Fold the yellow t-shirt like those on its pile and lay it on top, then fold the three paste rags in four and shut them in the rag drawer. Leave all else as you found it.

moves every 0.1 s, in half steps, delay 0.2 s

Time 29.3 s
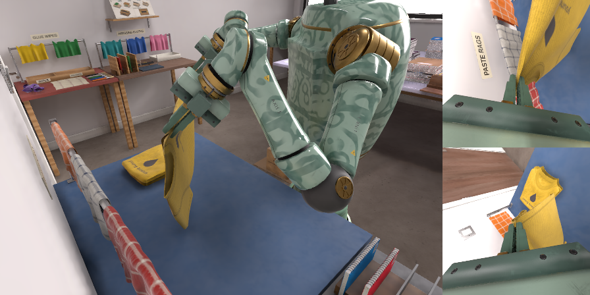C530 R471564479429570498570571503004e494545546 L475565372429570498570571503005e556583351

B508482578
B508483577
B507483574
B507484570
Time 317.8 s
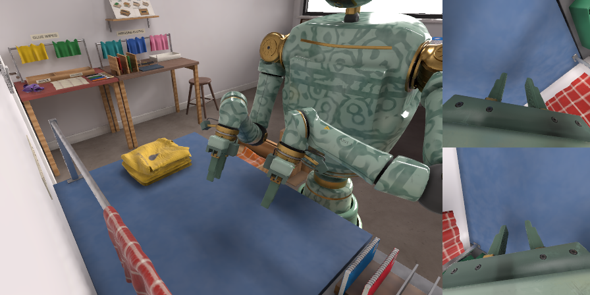C530 R491622413471590469540541582036e528619480 L526622385463591479463465414038e599583348

R490478478492506501503 L489480470492508503500
R478458455486512501500 L476460439485514505500
R475452446485514502500 L471452427483516507500
R475452446485514502500e498480448 L470452428482518506500
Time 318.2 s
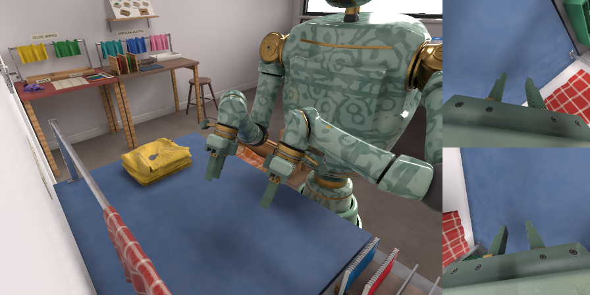C530 R489617408469589465543546578039e528618474 L523618378460588476459459418038e600580346

R475450449483514504500 L471452430482518506500
R475450449483514504500 L471452430482516506500
R477452448483514504500 L471452430482516506500
R475452449483514504500e493472459 L470452431483518507503
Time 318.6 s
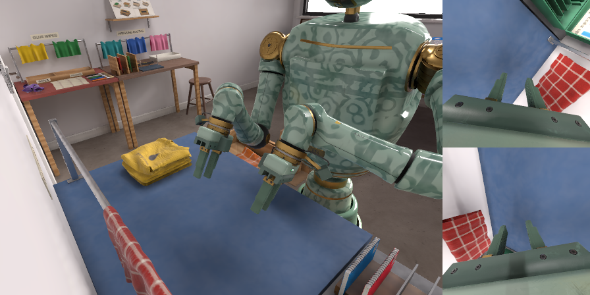C530 R483607396463583459550555567039e528612462 L516607362453583470451447431038e603574342

R477450451483514504500e479472466 L471452433483518507500
R475448449483514504503e471470472 L471452430482516506500
R475450449483512504500e463468478 L471452433482516506500
R476454455483512504500e474470478 L474454438483516507500
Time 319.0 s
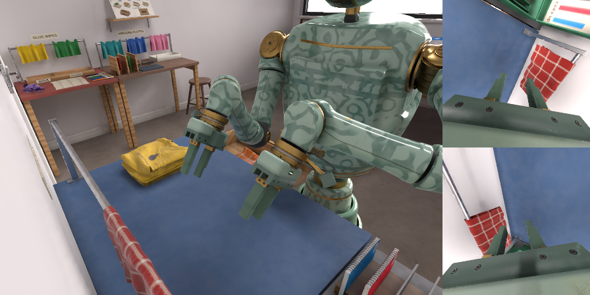C530 R477595383456576453556564552042e525606454 L509596344445576466444436447041e605569339

R487472473490508502500e490482484 L486472461490510505500
hold
L500498503499500502500
hold
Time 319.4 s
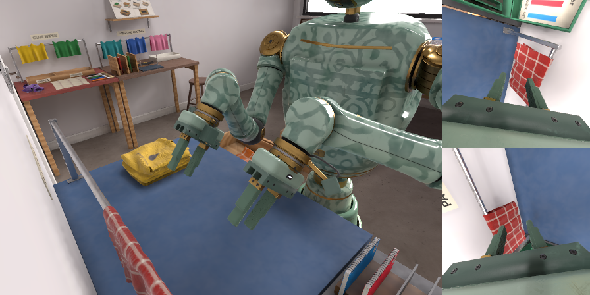C530 R474590378453573451558568546042e521601450 L506591337441573465443432454041e606567338

hold
R500498500
L500500500
hold
hold
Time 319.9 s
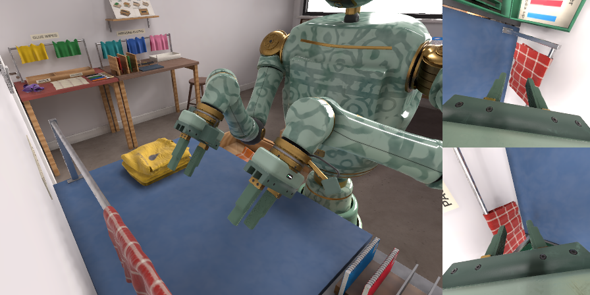C530 R474590378453573451558568546042e521601450 L506591338441573465443432455041e606567338

R479496479499500502500 L480496480
R457492455497500503500e484470476 L457492458497500500500
R450492448e477462475 L448490450497498500500
R448492450499500502500e482458471 L447490451497498503500
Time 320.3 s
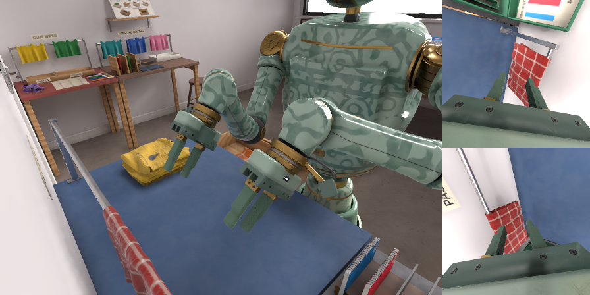C530 R469589373452572451557569545042e519598448 L501591333441573464443431455041e603566339

R451488450497500503500e487454470 L450488451
R454488447e487450470 L451488450497500503500
R452490448497500503500e484446473 L450488451496498502500
R454492452 L453488456496498502500
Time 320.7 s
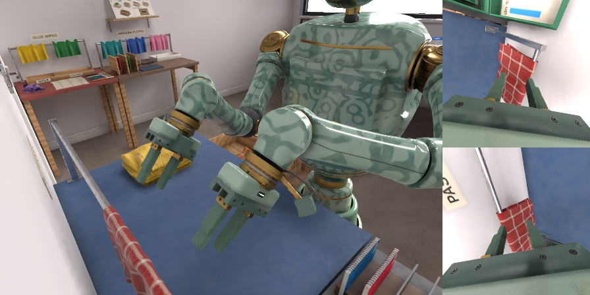C530 R457587359451572450556570545042e516587441 L488589320441572463444430455041e593563343

R471492472496498502500 L473490474
hold
R502496501499500502500 L501496498
hold
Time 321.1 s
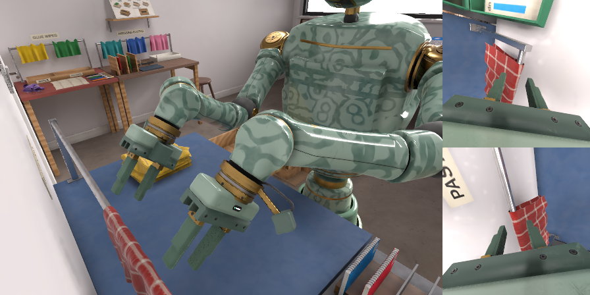C530 R451586354451571449556571544042e513579437 L483588315441571462444430456041e586560346

R498502499 L498502499
R493512496 L494510495
R487522491 L491518489
R484526488 L488522487
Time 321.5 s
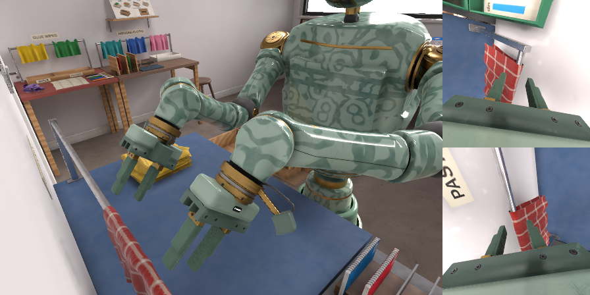C530 R451588354450570449555571544042e513579437 L482589315441571462445429456041e586561347

R482526487 L485524487
R483526486 L485522487499500502500
R483524486 L484520488
R482524484 L483520486
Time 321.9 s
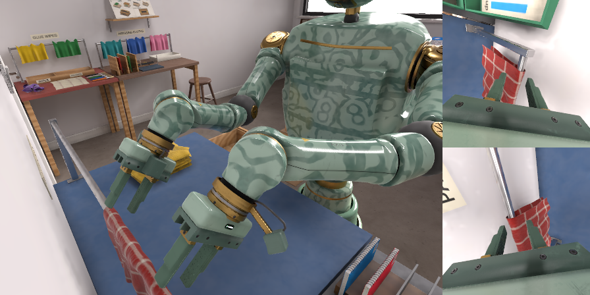C530 R446595350450570449556571544042e512576436 L479595311440570461445429456041e582562350

R482520484 L484516488
R488510492 L491508495
R497502500 L498502499
hold
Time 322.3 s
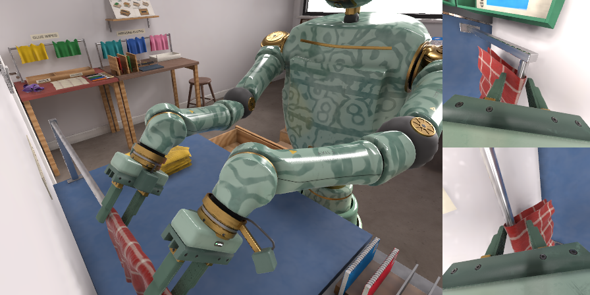C530 R443598347450570449556571544042e510570435 L476598309440570462445429456041e577561354

hold
hold
hold
hold
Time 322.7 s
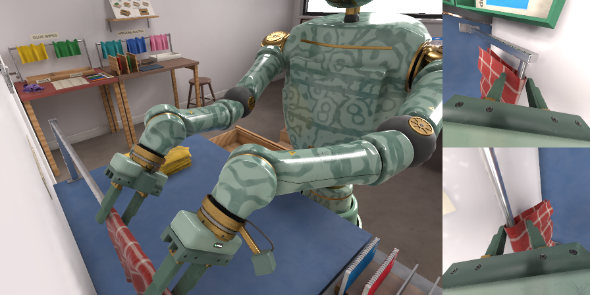C530 R443599348450570449555571544042e510570435 L476598309440570461445429456041e577561354

hold
hold
hold
hold
